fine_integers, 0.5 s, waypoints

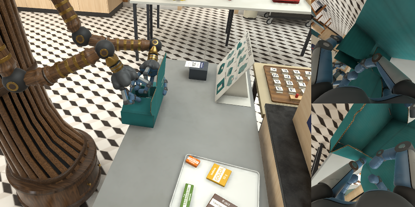R 667 -63 133, 46 7 -88, 89 -2 46, 14, tips 0 1 178, 34 0 132, 0 35 132, -34 0 132. L 664 117 61, 4 -81 -58, 6 58 -81, 0, tips 0 -18 142, 87 -6 183, 0 -34 131, -92 5 180. Base. Camera 967 -992 841, -18 78 -60, 97 23 0
66693,-6263,13258,19795,19782,5532,1413,0,91,17840,3404,9,13162,-26,3464,13187,-3446,31,13206,66354,11658,6125,475,27377,-14077,0,0,-1775,14176,8663,-645,18332,-2,-3446,13143,-9226,485,17971,0,0,0

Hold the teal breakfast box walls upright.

66613,-5090,9734,20034,20228,4012,1564,0,-4,17771,3403,11,13172,-24,3471,13178,-3439,31,13192,66352,11674,5854,461,27381,-14114,0,0,-2769,14507,8144,-87,18332,-17,-3384,13260,-8373,701,18083,-2,2,2
